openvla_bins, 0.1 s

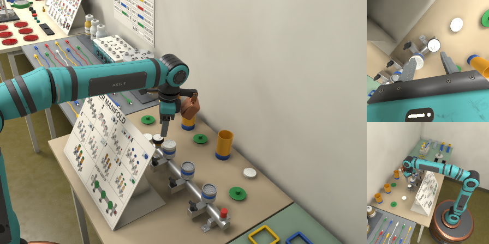R -70 17 1193, -16 79 59, -9 -60 79, 62. Base. Camera 901, 5 -79 -61

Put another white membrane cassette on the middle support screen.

119 122 145 127 106 123 143 128 128 128
